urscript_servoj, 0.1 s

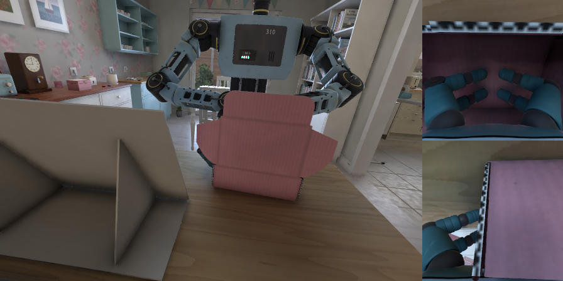R joints 30 36 -68 112 6 -84 -12, 457 -129 19, 55 -12 -82, 18 98 -2, 25, tips 19 -21 109, 19 21 109, -19 21 109, -19 -21 109. L joints 53 10 -76 72 53 -84 -40, 467 13 -4, -1 0 -100, 15 99 0, 14, tips 19 16 110, 19 -15 109, -19 -15 109, -19 15 109. Torso joints 756. Base. Camera 958 -128 323, -92 -4 -38, -7 100 5
servoj([0.5150, 0.6200, -1.1864, 1.9509, 0.1108, -1.4580, -0.2063]) # right
rq_move(197) # right
set_thumb([0.019, -0.021, 0.109]) # right
set_index([0.019, 0.021, 0.109]) # right
set_middle([-0.019, 0.021, 0.109]) # right
set_ring([-0.019, -0.021, 0.109]) # right
servoj([0.9190, 0.1801, -1.3214, 1.2521, 0.9335, -1.4739, -0.7009]) # left
rq_move(222) # left
set_thumb([0.019, 0.016, 0.110]) # left
set_index([0.019, -0.015, 0.109]) # left
set_middle([-0.019, -0.015, 0.109]) # left
set_ring([-0.019, 0.015, 0.109]) # left
set_torso([0.756])
set_base([0.000, 0.000, 0.0000])

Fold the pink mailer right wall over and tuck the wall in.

servoj([0.5443, 0.6477, -1.1439, 2.0190, 0.1894, -1.4955, -0.2469]) # right
set_middle([-0.019, 0.021, 0.108]) # right
servoj([0.9772, 0.2378, -1.2966, 1.3971, 0.9817, -1.5710, -0.6546]) # left
rq_move(207) # left
set_thumb([0.019, 0.022, 0.115]) # left
set_index([0.019, -0.016, 0.110]) # left
set_middle([-0.019, -0.016, 0.109]) # left
